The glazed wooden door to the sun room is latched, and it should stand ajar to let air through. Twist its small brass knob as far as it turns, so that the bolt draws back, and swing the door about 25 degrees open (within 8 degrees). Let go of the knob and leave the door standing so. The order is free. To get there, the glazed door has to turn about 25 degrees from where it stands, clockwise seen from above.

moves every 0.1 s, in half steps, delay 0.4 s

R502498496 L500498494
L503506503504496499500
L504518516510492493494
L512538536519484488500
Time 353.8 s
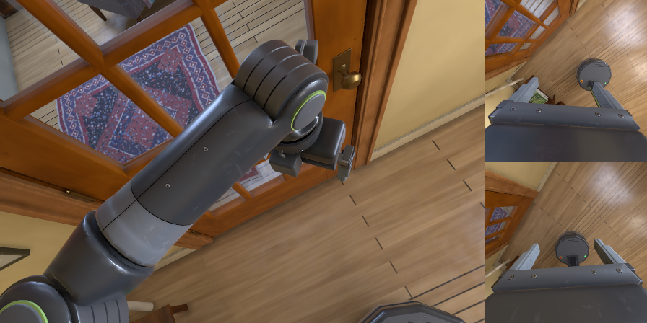C566 R608650300500600500594500465110e614621231 L490622288500600500594500465110e439570235

L523560559529474481495
L532574574536466474500
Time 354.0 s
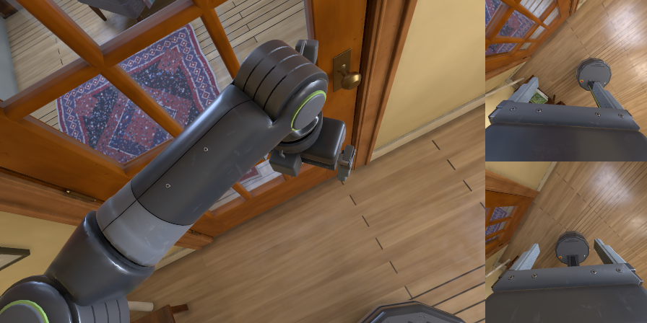C566 R608650300500600500594500465110e614621232 L490623289500600501594500467110e439571236

L538580580542462471494
L542580579545460468500
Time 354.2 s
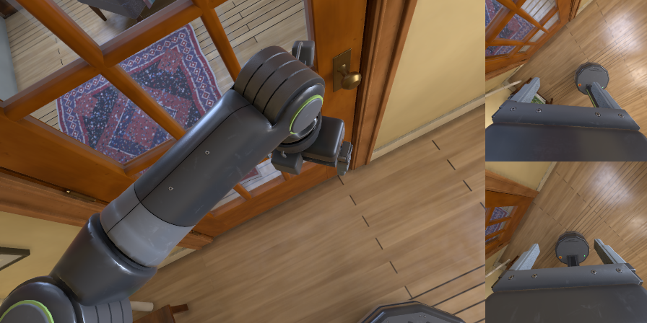C566 R608649300500600500594500465110e614621232 L491627293505600507596498472104e439575235

L543578577545460468495
L542574576546460470500
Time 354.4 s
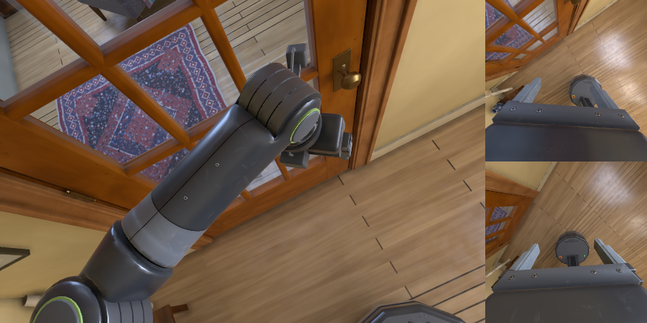C566 R608650300500600500594500465110e614621232 L494636302512597521598491484099e440587234

L541570575547458471497
L539568573547456474500
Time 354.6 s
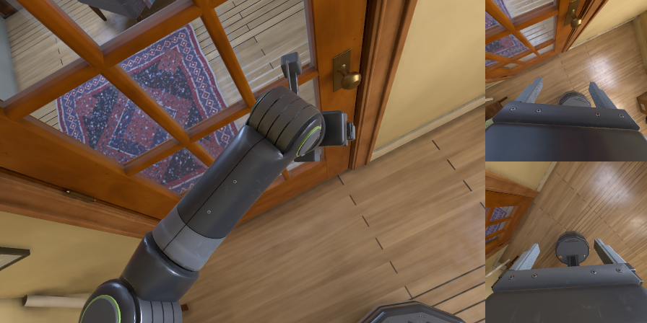C566 R608650300500600500594500465110e614621232 L499645311519590539598481496093e443603232

L539568573544456477500
L538566569540456481500
